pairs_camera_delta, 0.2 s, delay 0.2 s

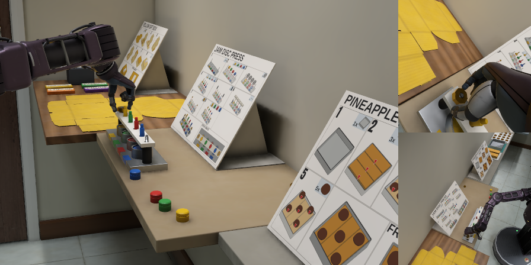R -230 -76 1636, -1 96 27, 77 -16 61, 22, tips 12 15 104, 13 63 106, 5 36 62, -8 34 55, -18 33 50. Base. Camera 463, 1 -96 -27

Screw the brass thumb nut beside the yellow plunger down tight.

position x=+0 y=+0 z=-1 rotation rx=+0.9 ry=-47.4 rz=-12.8 grip=+1 thumb thumb_x=+0 thumb_y=+0 thumb_z=+0 index index_x=+0 index_y=+1 index_z=+0 middle middle_x=+0 middle_y=+0 middle_z=+0 ring ring_x=+0 ring_y=+0 ring_z=+0 little little_x=+0 little_y=+0 little_z=+0 | base forward=+0 left=+0 turn_left=+0.0
